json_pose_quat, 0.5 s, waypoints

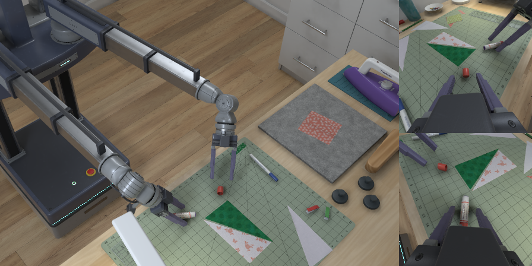R 956 -25 23, 36 49 -80, 81 -59 0, 52. L 947 160 51, 50 -54 -68, -73 -68 0, 52. Camera 1532 -551 1348, -45 46 -76, 69 73 3
{"right": {"position": [0.956, -0.025, 0.023], "rotation": [0.145, -0.844, -0.432, -0.285], "gripper": 0.052}, "left": {"position": [0.947, 0.160, 0.051], "rotation": [0.161, 0.840, -0.366, 0.366], "gripper": 0.052}}

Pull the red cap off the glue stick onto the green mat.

{"right": {"position": [0.955, -0.025, 0.069], "rotation": [0.148, -0.841, -0.430, -0.292]}, "left": {"position": [0.946, 0.160, 0.097], "rotation": [0.164, 0.837, -0.364, 0.373]}}
